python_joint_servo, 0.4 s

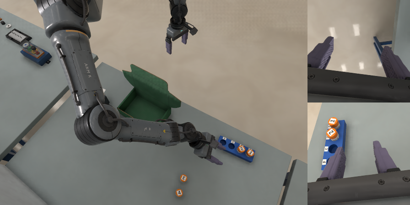R joints 26 68 -73 82 11 -31 -84, 514 -569 95, 71 -33 -62, -41 -91 1, 56. L joints 87 5 -109 96 -69 -5 -54, 391 -30 208, -1 -4 -100, -81 -59 3, 94. Torso joints 573. Base. Camera 282 -748 932, -3 48 -87, 100 -6 -7
right.servo_j([0.446, 1.185, -1.278, 1.428, 0.196, -0.542, -1.460])
right.gripper.move(0.056)
left.servo_j([1.516, 0.096, -1.897, 1.682, -1.210, -0.085, -0.935])
left.gripper.move(0.094)
torso.move(0.573)
base.move(0.000, 0.000, 0.000)

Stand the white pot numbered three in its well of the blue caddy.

right.servo_j([0.280, 1.330, -1.334, 1.556, 0.402, -0.556, -1.411])
